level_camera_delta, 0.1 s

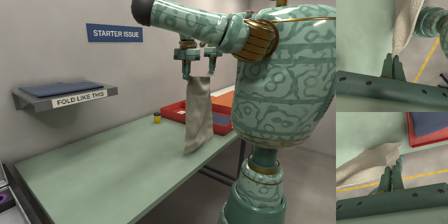R 231 134 1059, -1 100 1, 66 0 75, 5. L 80 138 893, -1 100 0, 75 1 -66, 3. Base. Camera 554, 0 32 95, 100 1 0

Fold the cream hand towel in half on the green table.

R482515516501500503501 L481515515502500502498
